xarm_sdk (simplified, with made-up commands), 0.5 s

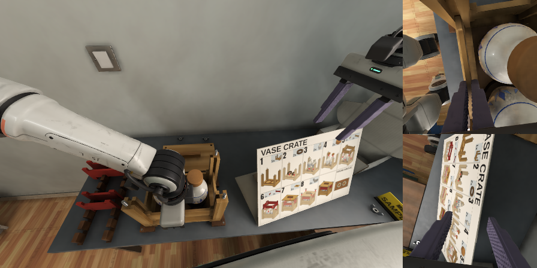R 341 -420 328, 0 0 -100, 100 6 0, 60. L 279 22 101, -1 0 -100, 99 -13 -1, 7. Base. Head -12 46. Camera 149 -17 579, 68 -15 -72, -21 -98 0
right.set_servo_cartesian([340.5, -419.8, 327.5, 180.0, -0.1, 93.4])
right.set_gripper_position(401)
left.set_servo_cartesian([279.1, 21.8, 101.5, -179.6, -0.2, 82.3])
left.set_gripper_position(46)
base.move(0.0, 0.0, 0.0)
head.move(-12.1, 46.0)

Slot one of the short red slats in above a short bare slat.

right.set_servo_cartesian([340.4, -420.1, 327.5, 180.0, -0.1, 93.4])
left.set_servo_cartesian([279.1, 21.7, 105.0, -179.6, -0.2, 82.3])
left.set_gripper_position(119)
